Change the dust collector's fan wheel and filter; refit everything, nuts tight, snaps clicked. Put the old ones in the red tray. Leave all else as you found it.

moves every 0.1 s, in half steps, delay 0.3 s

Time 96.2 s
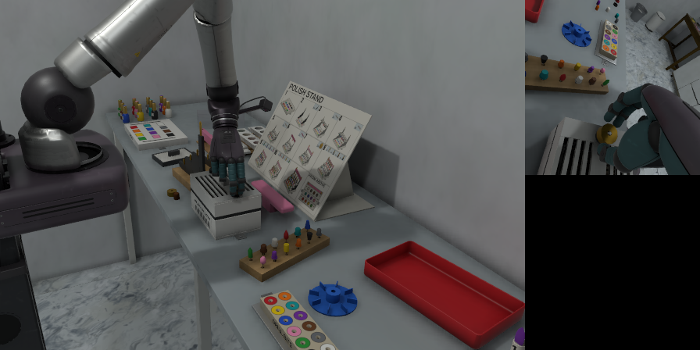C523 R485614504501600500504500400030t515525624i524569625m506570626r490540566l479539560e476495476

R500498498502574502500t500499500i500495500m500494500
Rm500499499
Ri500495500
R500500500500474500500t502507498i499499499m499495498
R500500500500428500500t502516496i499495498m499491497r500500497l500500498
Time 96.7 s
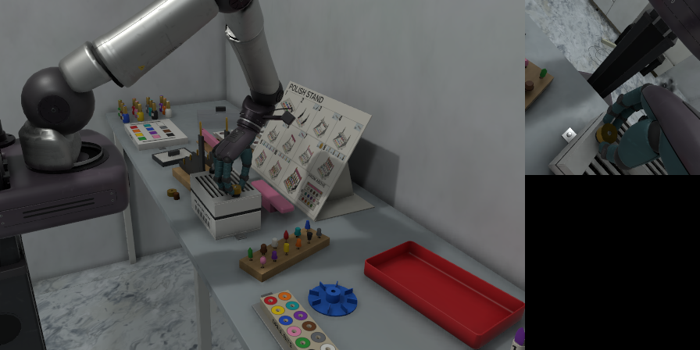C523 R485614504500600500423500436022t513527625i524565625m507564626r490540566l479539560e485502464

R498500500500384500500t502520495i498493497m499489497l501500497
R498498500500362498500t501518495i499491497m500491497r500500497
R500498498500354498500r500500497l501501497
R500498500500352498500t501519494i499490497m500490496r500500497e459462535
R500498500500352500500t501521494i498490497r500500497l500500498
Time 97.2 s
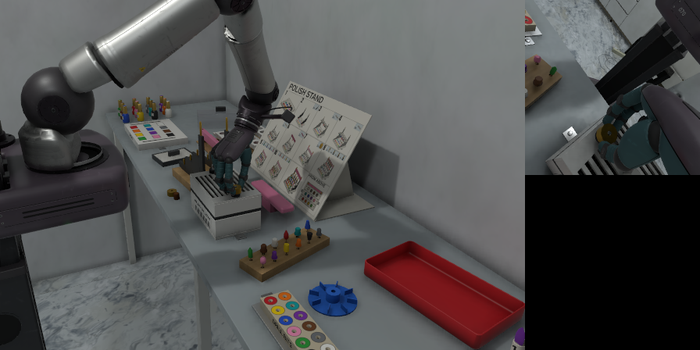C523 R485615504500600500443500418019t515528624i524563625m506562625r490540564l479539558e485503467

R500498500498352500500t501523492i498489496m499489495r500500497l500500498
R500498500498352500500t501524492i498488496m499488495l500500498
R500498500500352498500r500501497l500501498
R498498500500354498500l500501498
R498498500500354500500e475456440
